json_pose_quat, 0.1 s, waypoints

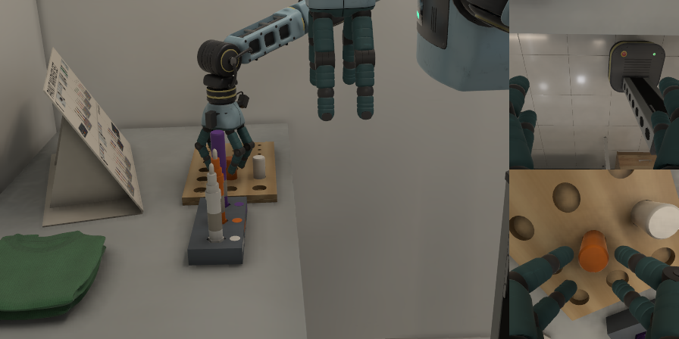R 463 -272 59, 0 -1 -100, -87 49 -1, 35, tips 19 -26 131, 19 26 131, -19 26 131, -19 -25 131. L 292 361 377, 0 0 -100, 0 -100 0, 112, tips 19 66 131, 19 -66 131, -19 -66 131, -19 66 131. Base. Camera 362 1048 560, 3 -93 -37, -100 -2 -4
{"right": {"position": [0.463, -0.272, 0.059], "rotation": [0.001, 0.504, -0.864, 0.004], "gripper": 0.035, "thumb": [0.019, -0.026, 0.131], "index": [0.019, 0.026, 0.131], "middle": [-0.019, 0.026, 0.131], "ring": [-0.019, -0.025, 0.131]}, "left": {"position": [0.292, 0.361, 0.377], "rotation": [0.000, 1.000, 0.000, -0.001], "gripper": 0.112, "thumb": [0.019, 0.066, 0.131], "index": [0.019, -0.066, 0.131], "middle": [-0.019, -0.066, 0.131], "ring": [-0.019, 0.066, 0.131]}, "base": [0.000, 0.000, 0.000]}

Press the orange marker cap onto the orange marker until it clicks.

{"right": {"rotation": [0.001, 0.504, -0.864, -0.002], "thumb": [0.019, -0.025, 0.131], "middle": [-0.019, 0.025, 0.131], "ring": [-0.019, -0.024, 0.131]}, "left": {"position": [0.293, 0.361, 0.377], "rotation": [0.000, 1.000, 0.000, 0.000]}}
